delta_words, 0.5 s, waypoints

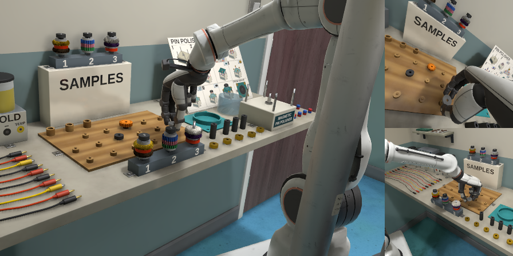R -16 408 1092, 0 100 0, -43 0 90, 25, tips 22 43 176, 33 89 177, 9 89 178, -14 57 86, -30 57 77. Base. Camera 463, 4 36 93, 100 -10 0

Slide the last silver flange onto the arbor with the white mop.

R right 43 up 67 near 59 tipaway 0 close 15t500514496i500493499m500492498r499502495l500502496 B500500500
